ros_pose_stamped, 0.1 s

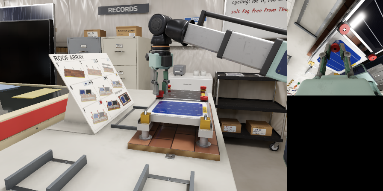R 141 623 1014, 1 0 -100, 80 -61 0, 26. Base. Camera -542 378 1157, 89 41 -22, 42 -91 0
pose: {position: {x: 0.1406, y: 0.6230, z: 1.0136}, orientation: {x: 0.896, y: 0.444, z: 0.003, w: 0.001}}
gripper: {position: 0.0264}
base: {forward: 0.0000, left: 0.0000, turn_left: 0.000}

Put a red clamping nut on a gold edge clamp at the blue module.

pose: {position: {x: 0.0745, y: 0.6109, z: 1.0136}, orientation: {x: 0.842, y: 0.539, z: -0.001, w: 0.003}}
gripper: {position: 0.0156}
